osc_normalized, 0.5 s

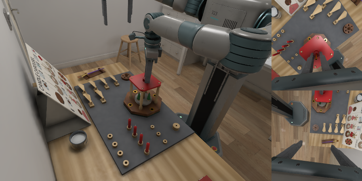R 524 -360 344, 0 0 -100, 100 -6 0, 128. L 537 -27 173, 2 1 -100, -52 -86 -2, 25. Base. Camera 952 495 622, -44 -65 -62, -85 52 6

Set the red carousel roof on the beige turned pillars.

[-0.003, 0.000, 0.001, 0.000, 0.000, 0.000, -1.00, 0.001, -0.001, -0.079, 0.000, 0.000, 0.000, 1.00, 0.000, 0.000, 0.000]
